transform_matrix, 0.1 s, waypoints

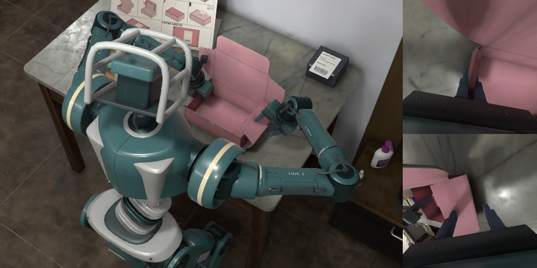R 431 -161 97, 2 49 -87, -5 -87 -49, 59. L 461 117 37, 27 0 -96, -4 -100 -1, 9. Base. Camera -570 -594 1569, 48 33 -82, 55 -83 -1
right matrix: 0.999 -0.049 0.015 0.431 -0.050 -0.869 0.493 -0.161 -0.011 -0.493 -0.870 0.097; gripper: 0.059
left matrix: 0.963 -0.040 0.267 0.461 -0.041 -0.999 -0.002 0.117 0.267 -0.009 -0.964 0.037; gripper: 0.009
base: 0.000 0.000 0.000

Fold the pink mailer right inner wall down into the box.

right matrix: 0.999 -0.045 0.017 0.433 -0.047 -0.886 0.461 -0.137 -0.005 -0.462 -0.887 0.093; gripper: 0.042
left matrix: 0.966 -0.046 0.256 0.460 -0.048 -0.999 0.002 0.116 0.255 -0.014 -0.967 0.032; gripper: 0.000
base: -0.001 0.000 0.000
